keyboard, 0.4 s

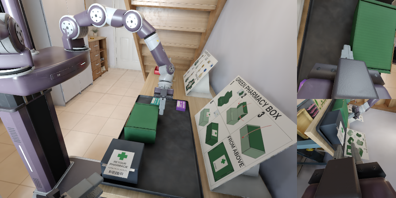R -104 359 211, 54 17 82, 9 -99 15, 30. L 90 412 618, -8 82 -56, -99 0 14, 0. Base. Camera 475, 3 48 88, 100 -6 0

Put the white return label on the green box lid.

R> d19 f22 w32 e1
